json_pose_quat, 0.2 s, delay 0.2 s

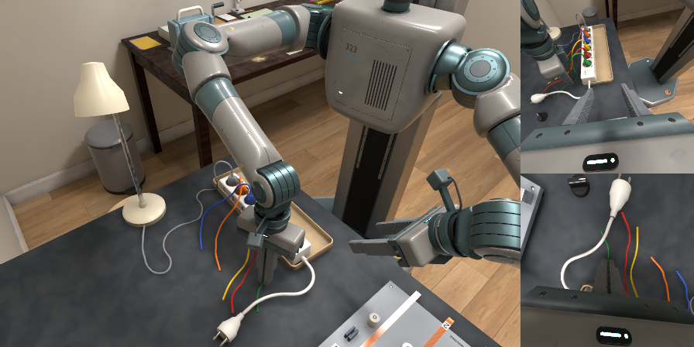R 622 96 15, 10 2 -99, 21 -98 0, 3. L 482 243 151, -13 -66 -74, -98 20 0, 66. Camera 953 383 708, -55 -51 -66, -68 73 0
{"right": {"position": [0.622, 0.096, 0.015], "rotation": [0.006, -0.993, -0.104, -0.052], "gripper": 0.003}, "left": {"position": [0.482, 0.243, 0.151], "rotation": [0.278, 0.591, -0.722, 0.229], "gripper": 0.066}}

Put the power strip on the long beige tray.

{"right": {"position": [0.653, 0.094, 0.015], "rotation": [0.010, -0.990, -0.113, -0.085], "gripper": 0.000}}
